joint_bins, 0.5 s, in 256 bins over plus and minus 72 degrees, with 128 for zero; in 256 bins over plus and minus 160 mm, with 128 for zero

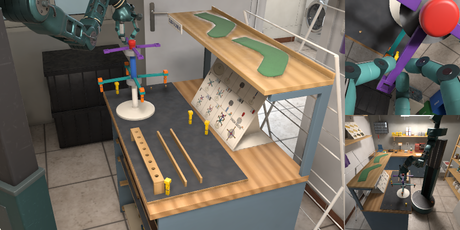R joints -13 51 77 -33 -99 -138, 643 73 330, 4 0 -100, -74 67 -3, 12, tips 0 -18 152, 10 6 151, -11 6 151. Torso joints 837. Base. Camera -601 -793 834, 77 39 -51, 46 -89 1

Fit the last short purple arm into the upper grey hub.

128 128 128 128 128 128 28 128 122 130 131 132 129 126 132 129 128 128 128 128
